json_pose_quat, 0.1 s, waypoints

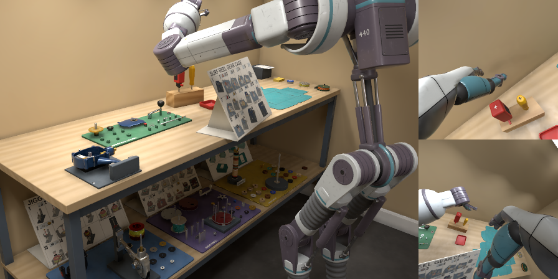R 597 67 567, 0 0 -100, 100 0 0, 119, tips 21 -14 152, 30 130 154, 6 130 155. L 886 267 270, -1 -1 -100, -96 -29 2, 61, tips 95 -85 121, 36 -165 131, 6 -168 144. Base. Camera -923 989 584, 83 -42 -37, -44 -90 3
{"right": {"position": [0.597, 0.067, 0.567], "rotation": [0.001, 0.708, 0.707, 0.001], "gripper": 0.119, "thumb": [0.021, -0.014, 0.152], "index": [0.030, 0.130, 0.154], "middle": [0.006, 0.130, 0.155]}, "left": {"position": [0.886, 0.267, 0.270], "rotation": [0.010, 0.804, -0.595, -0.002], "gripper": 0.061, "thumb": [0.095, -0.085, 0.121], "index": [0.036, -0.165, 0.131], "middle": [0.006, -0.168, 0.144]}, "base": [0.000, 0.000, 0.000]}

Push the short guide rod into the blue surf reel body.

{"right": {"position": [0.597, 0.068, 0.567], "rotation": [0.000, 0.707, 0.707, 0.000]}, "left": {"position": [0.885, 0.267, 0.270], "rotation": [0.003, 0.804, -0.595, 0.002], "gripper": 0.032, "thumb": [0.076, -0.126, 0.093], "index": [0.037, -0.174, 0.123], "middle": [0.006, -0.185, 0.130]}, "base": [0.000, 0.000, 0.001]}
